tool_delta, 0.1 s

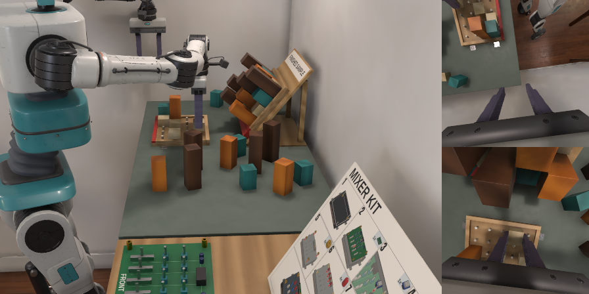R -70 621 1555, 0 100 0, 6 0 -100, 37. L -265 508 1867, 0 100 0, -100 0 -7, 58. Camera 675, 0 42 91, 100 -1 0

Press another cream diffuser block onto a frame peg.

R500500511500500500490 L500500500
